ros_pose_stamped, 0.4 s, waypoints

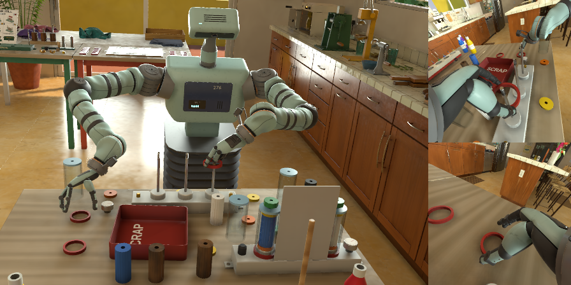R 633 -425 836, 50 6 -87, 11 -99 0, 71, tips 13 -3 104, 18 79 107, 3 82 105. L 582 -31 964, -36 -34 -87, -69 73 0, 35, tips 12 -7 105, 13 -71 106, 5 -38 53. Base. Camera 1814 -223 1518, -92 14 -37, 13 99 7
right_pose: {position: {x: 0.6327, y: -0.4247, z: 0.8360}, orientation: {x: -0.965, y: -0.051, z: -0.258, w: 0.015}}
right_gripper: {position: 0.0713}
right_thumb: {thumb_x: 0.0129, thumb_y: -0.0034, thumb_z: 0.1042}
right_index: {index_x: 0.0177, index_y: 0.0788, index_z: 0.1071}
right_middle: {middle_x: 0.0035, middle_y: 0.0823, middle_z: 0.1052}
left_pose: {position: {x: 0.5824, y: -0.0307, z: 0.9642}, orientation: {x: 0.358, y: -0.897, z: 0.093, w: 0.240}}
left_gripper: {position: 0.0354}
left_thumb: {thumb_x: 0.0125, thumb_y: -0.0065, thumb_z: 0.1047}
left_index: {index_x: 0.0128, index_y: -0.0712, index_z: 0.1055}
left_middle: {middle_x: 0.0052, middle_y: -0.0378, middle_z: 0.0527}
base: {forward: 0.0000, left: 0.0000, turn_left: 0.000}

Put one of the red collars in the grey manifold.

right_pose: {position: {x: 0.6329, y: -0.4245, z: 0.8362}, orientation: {x: -0.965, y: -0.051, z: -0.259, w: 0.015}}
right_gripper: {position: 0.0714}
right_thumb: {thumb_x: 0.0129, thumb_y: -0.0034, thumb_z: 0.1047}
right_index: {index_x: 0.0174, index_y: 0.0818, index_z: 0.1051}
right_middle: {middle_x: 0.0035, middle_y: 0.0827, middle_z: 0.1052}
left_pose: {position: {x: 0.5826, y: -0.0304, z: 0.8916}, orientation: {x: 0.358, y: -0.898, z: 0.094, w: 0.240}}
left_gripper: {position: 0.0203}
left_thumb: {thumb_x: 0.0137, thumb_y: -0.0332, thumb_z: 0.1006}
left_index: {index_x: 0.0149, index_y: -0.0457, index_z: 0.1015}
left_middle: {middle_x: 0.0052, middle_y: -0.0373, middle_z: 0.0534}
base: {forward: 0.0000, left: -0.0001, turn_left: 0.000}
